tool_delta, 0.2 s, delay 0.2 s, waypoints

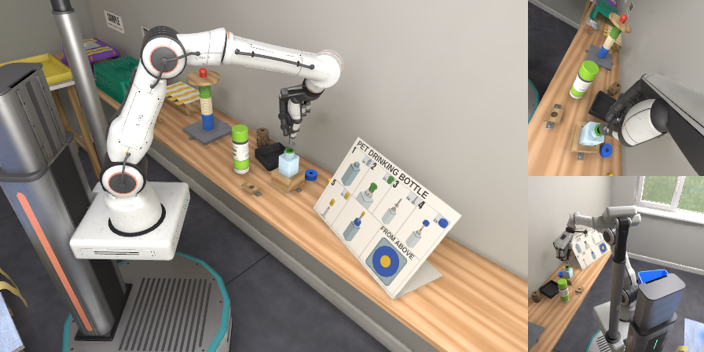R 90 617 1062, 0 100 0, -40 0 92, 0, tips 21 54 176, 34 76 179, 8 76 177, -14 60 82, -30 58 74. Base. Camera 838, 0 60 80, 100 0 0

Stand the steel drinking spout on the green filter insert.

R496505511510513500499t501505498i499496498m501499499r500500500l501500500 B500500500
